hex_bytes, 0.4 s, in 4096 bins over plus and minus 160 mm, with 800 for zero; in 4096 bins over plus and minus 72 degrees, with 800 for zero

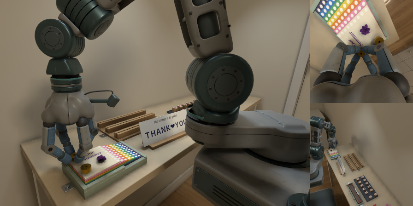R -186 246 367, 0 100 0, -60 0 -80, 16, tips 0 -17 157, 16 0 157, 0 18 157, -19 0 156. Base. Camera 1106, 1 29 96, 100 -4 0

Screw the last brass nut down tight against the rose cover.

7FC8038037FD802D3CFE8800800800800800800800800800800800800800800800
